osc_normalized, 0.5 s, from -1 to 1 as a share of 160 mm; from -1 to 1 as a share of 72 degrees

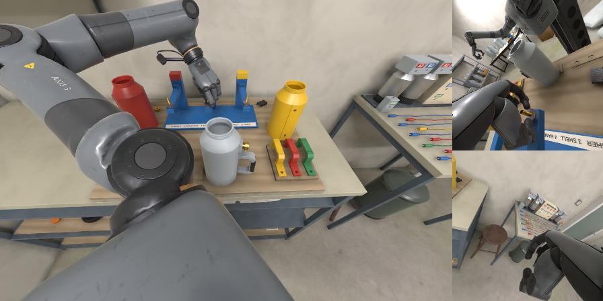R 587 -345 281, 0 -1 -100, 91 42 0, 7, tips 17 30 107, 25 63 109, 6 44 75, -13 40 66. L 344 494 162, 19 1 -98, 0 100 1, 8, tips 17 -28 108, 25 -61 109, 6 -44 68, -13 -41 60. Base. Head 53 50. Camera 96 62 478, 38 52 -76, 80 -60 0

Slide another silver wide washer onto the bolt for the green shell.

[0.000, 0.000, 0.000, 0.000, 0.000, 0.000, 0.86, 0.000, 0.000, 0.000, 0.000, 0.000, 0.000, 0.000, 0.000, 0.000, 0.000, 0.000, 0.000, 0.000, 0.000, 0.000, 0.000, 0.000, 0.000, 0.72, -0.002, 0.037, 0.007, 0.006, -0.058, 0.013, 0.000, 0.000, 0.000, 0.001, 0.003, 0.009, 0.000, 0.000, 0.000, 0.000, 0.000]
